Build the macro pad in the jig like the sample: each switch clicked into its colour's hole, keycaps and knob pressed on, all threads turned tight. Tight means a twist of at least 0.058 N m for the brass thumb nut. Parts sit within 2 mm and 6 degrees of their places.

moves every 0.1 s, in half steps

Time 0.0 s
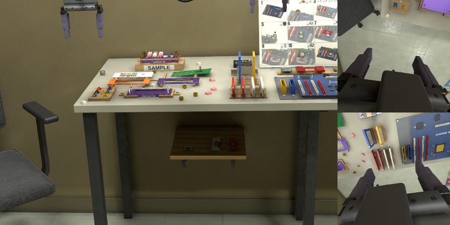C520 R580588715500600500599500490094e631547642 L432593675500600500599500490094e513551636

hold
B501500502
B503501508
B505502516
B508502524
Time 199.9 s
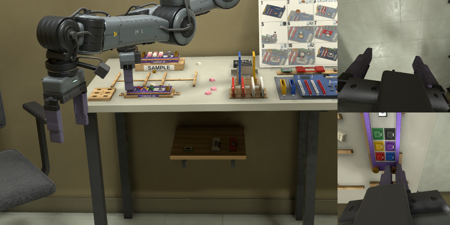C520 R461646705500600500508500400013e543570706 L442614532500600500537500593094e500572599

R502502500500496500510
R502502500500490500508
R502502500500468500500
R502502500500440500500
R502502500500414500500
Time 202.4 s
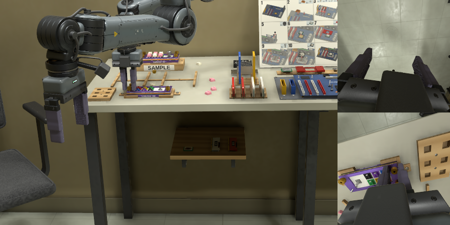C520 R461646705500600500400500506021e528566743 L442614532500600500537500593094e500571599

R500500500500390500500
R500500500500390500500
R500500500500388500500
R500500500500388498500
R500500500500390498500
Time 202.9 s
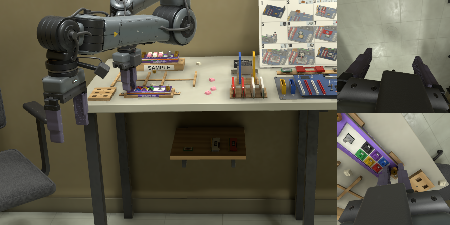C520 R461647705500600501439500421021e516558753 L442614532500600500537500593094e500571599

R500498500498390500500
R500498500498388500500
R500500500500388500500e468474512
R498500498500390500500
R500500498500402500500
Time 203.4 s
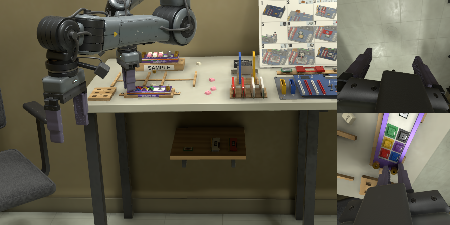C520 R461647705500600500550500413021e506550758 L442614532500600500537500593094e500571599

R500500500500420500500
R500500500500454498500
hold
hold
hold
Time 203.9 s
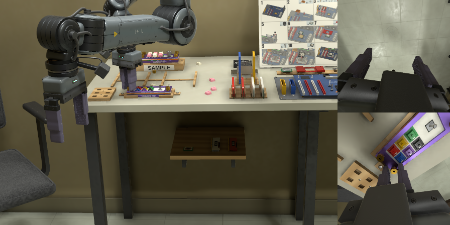C520 R461646705500600500579500438021e503547758 L442614532500600500537500593094e500571599

R500500500500502500486
R500500500500508500500
R500500500500530500500
R500500500500556500500
R500500500500580502500
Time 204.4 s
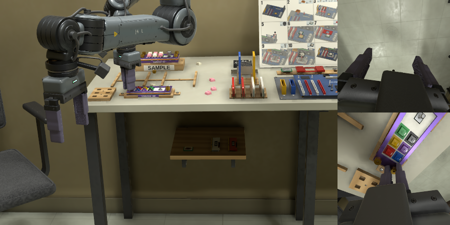C520 R461646705500600500562500422013e505548758 L442614532500600500537500593094e500571599

R500500500500598502500
R502500500500604500500e538532487
R502500498500606500500
R500500498500606500500
R500500500500604500500
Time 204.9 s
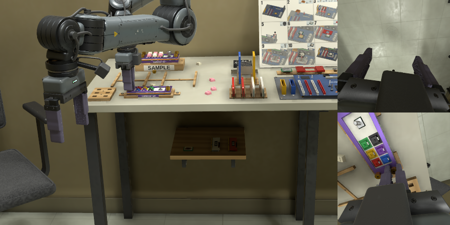C520 R461646705500600500469500405013e514557754 L442614532500600500537500593094e500571599

R500500500500606500500
R500500500500606500500
R500500500500606500500
R500500500500606500500e544530465
R500500500500604500500
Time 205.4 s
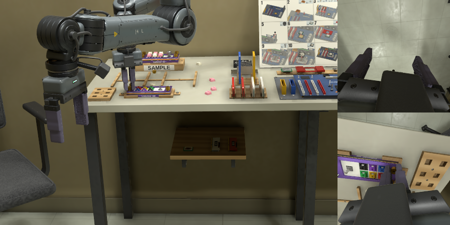C520 R461646705500600500403500477013e524564746 L442614532500600500537500593094e500571599

R500500498500604500500
R500500498500606500500
R500500498500606500500
R500500498500604500500
R500500498500604500500
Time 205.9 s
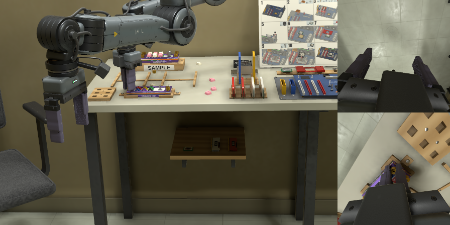C520 R461646705500600500437500578013e536570735 L442614532500600500537500593094e500572599

R500500498500606500500
R500500498500606500500
R500500498500606502500
R500500498500604502500
R500500498500604500500
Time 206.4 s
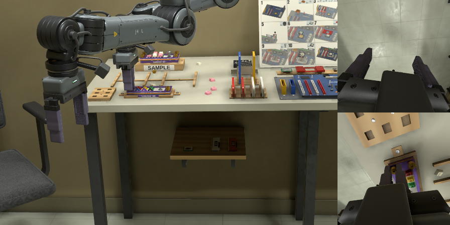C520 R461647705500600500534500594013e545572727 L442614532500600500537500593094e500572599

R500500498500604500500
R500500498500604500500
R500498498500606500500
R500498498500606500500
R500498500500604502500
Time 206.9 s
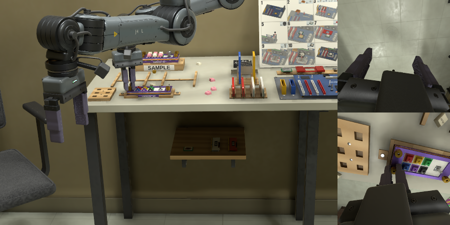C520 R461647705500600499598500519013e548572721 L442614532500600500537500593094e500572599

R500500500502604502500
R500500498502604500500
R500498500500606500500
R500498500500606500500e492498479
R500500500502604500500
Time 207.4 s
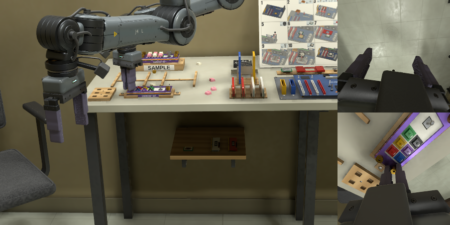C520 R461647705500600499568499426013e547572714 L441614531500600500537500593094e500572599

R500500500502602500500
R500498500502592500500
R500498500502574500500
R500500500500542500500
hold
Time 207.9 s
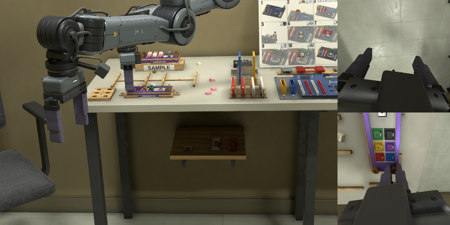C520 R461647704500600500508499400013e543570706 L442614532500600500537500593094e500572599

hold
R500498502500496500510
R500498500500490500508
R500498500500468500500
R500500500500442500500
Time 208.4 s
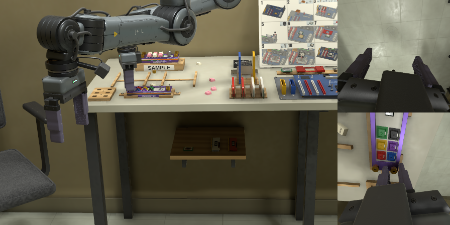C520 R461646705500600500526500403023e543571708 L442614532500600500537500593094e500572599

R498500502500416500500
R500500500500396500500
R500500500500388500500
R500500500500388500500
R498498500498388500500
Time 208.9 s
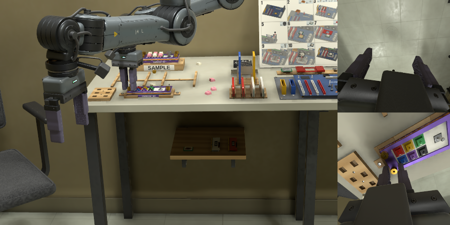C520 R461647705500600501592500461021e547572717 L442614532500600500537500593094e500572599

R500500500498388500500
R500500500498390500500
R500500500500390500500
R498500500500388500500e493500528
R500500500498388500500
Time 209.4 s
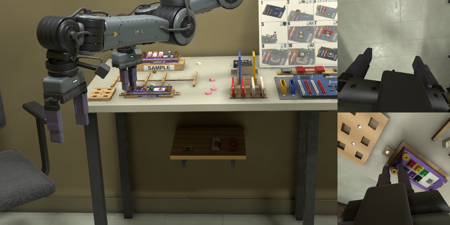C520 R461646705500600501577500564021e547572724 L442614532500600500537500593094e500572599

R500500500498390500500
R500500498500388500500
R500500498500388500500
R500500500500388498500
R500500500500390498500e464492527
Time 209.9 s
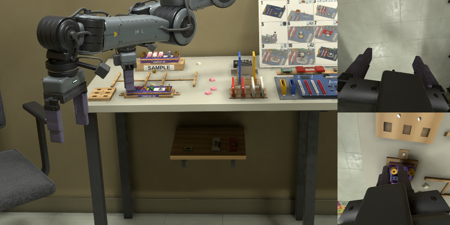C520 R461646705500600500469500595021e542571730 L442614532500600500537500593094e500572599

R500500500500390500500
R500500500500388500500
R500500500500388498500
R500500498500390498500
R500500500500390500500
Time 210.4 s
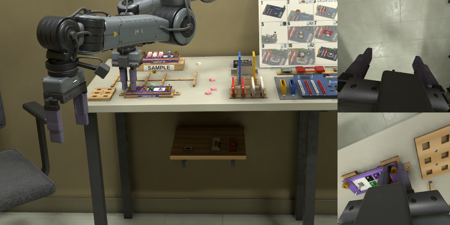C520 R461646704500600500401499517021e531567741 L442614532500600500537500593094e500571599

R500500500500390500500
R500500502500390498500
R500500500500388498500
R500500498500388498500
R500500500500388500500
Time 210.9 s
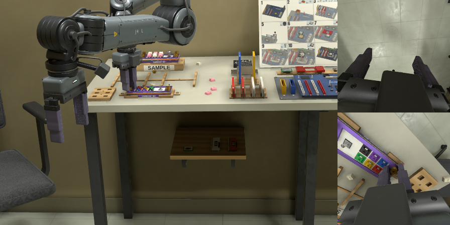C520 R461646705500600501439501421021e518560751 L442614532500600500537500593094e500571599

R500500500498390500500
R500500500498390498500e467474518
R500498500500388500500
R500498498500388500500
R500500500500390500500
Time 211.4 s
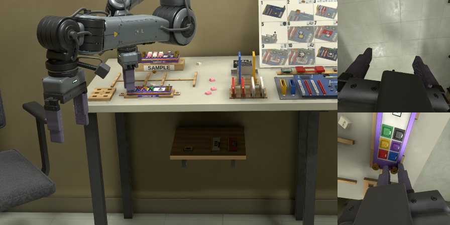C520 R461646705500600500541500409021e508551757 L442614532500600500537500593094e500572599

R498500500500402500500
R500500500500422500500
R500500498500454500500
R500500500
hold
